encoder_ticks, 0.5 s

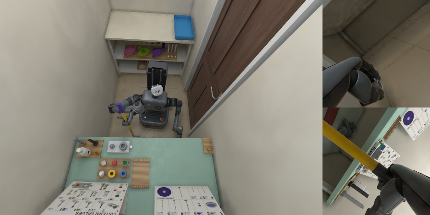R joints 96 69 -44 123 30 -115 -22, 489 -260 914, 38 -92 -3, 92 38 -2, 33, tips 17 -10 123, 24 40 66, 6 39 66, -13 36 60. L joints -31 24 -4 118 8 -40 17, 417 366 163, 16 2 -99, -98 -10 -16, 23, tips 17 -26 123, 25 -65 125, 6 -65 124, -13 -42 57. Torso joints 78. Base. Camera 853 65 2051, -44 1 -90, -10 99 6
3135,2833,1547,3442,2385,737,1798,33,17,-10,123,24,40,66,6,39,66,-13,36,60,1700,2318,2005,3389,2144,1591,2245,23,17,-26,123,25,-65,125,6,-65,124,-13,-42,57,78,0,0,2048

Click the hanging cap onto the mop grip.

3058,2862,1545,3526,2370,729,1866,35,17,-10,123,24,42,63,6,42,61,-13,38,58,1700,2318,2004,3388,2143,1592,2245,8,20,-53,115,24,-52,121,6,-53,119,-13,-42,57,128,0,0,2048
